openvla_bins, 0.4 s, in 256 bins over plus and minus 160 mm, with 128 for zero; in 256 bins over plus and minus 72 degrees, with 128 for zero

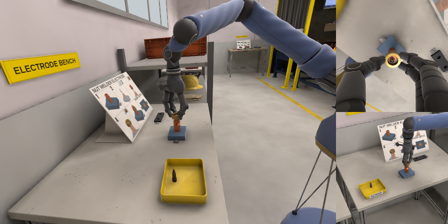R 38 7 789, 8 92 38, -57 -27 78, 31, tips 0 -27 176, 15 27 177, -15 26 177. Base. Camera 425, -8 -92 -38

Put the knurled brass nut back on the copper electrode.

129 135 131 128 128 128 28 128 128 128 128 128 128 128 128 128 128 128 128
